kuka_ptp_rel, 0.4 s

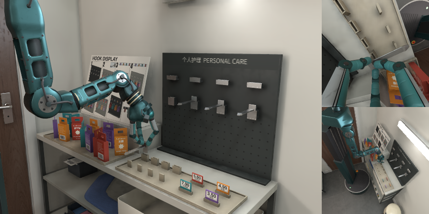R joints -27 -2 108 -31 -76 -126, 415 110 84, 8 5 -100, -90 44 -4, 13, tips 0 -20 152, 4 2 145, -18 10 151. Torso joints 840. Base. Camera 265 -838 427, 22 95 -21, 97 -23 0

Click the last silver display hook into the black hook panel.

PTP_REL {A1 -0.39, A2 6.57, A3 6.85, A4 0.40, A5 -7.78, A6 -4.21}
GRIP(0.0)
